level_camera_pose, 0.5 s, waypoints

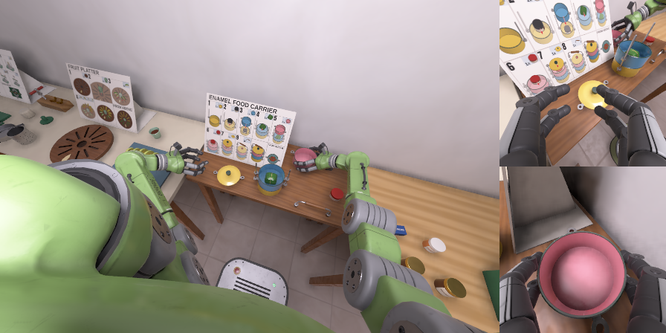R 282 744 534, -53 64 55, 72 0 70, 110, tips 19 -65 147, 18 61 146, -18 62 147, -18 -64 146. L -207 629 438, 70 57 43, 52 0 -85, 39, tips 19 27 147, 18 -27 147, -18 -27 147, -18 27 147. Base. Camera 777, 0 84 55, 100 0 0
R571686383447564555572500570110t500500500i500500500m500500500r500500500 L448657360570557543552500415039t500500500i500500500m500500500r500500500 B500500500

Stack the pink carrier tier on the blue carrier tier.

R568676376443564552567500574092t500520502i500469501m500469501r500533502
